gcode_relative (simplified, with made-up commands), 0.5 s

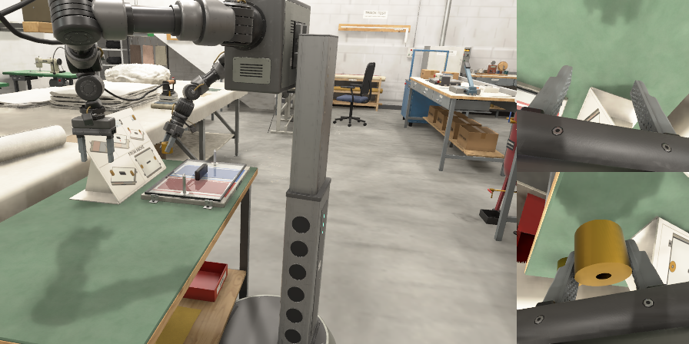R 611 -248 72, 29 38 -88, -80 60 0, 51. L 459 367 207, 0 0 -100, 95 32 0, 69. Base. Camera -355 1291 553, 30 -90 -31, -95 -32 3

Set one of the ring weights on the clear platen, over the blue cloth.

T1 G91 G1 X-111.8 Y-1.1 Z32.2 A-0.2 B-0.1 C0.3 S40.7
